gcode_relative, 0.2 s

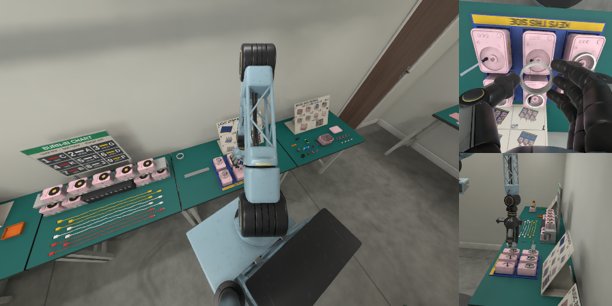R 486 -276 966, 0 1 -100, 22 98 1, 56, tips 0 -39 176, 30 33 177, 0 41 179, -30 33 177. Camera 1 161 1935, 50 -34 -80, -57 -82 0

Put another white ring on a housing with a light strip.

G91 G1 X0.1 Y1.3 Z-31.8 A0.0 B0.0 C0.0 S41.1
M100 (middle) 0.0 -0.5 -1.0
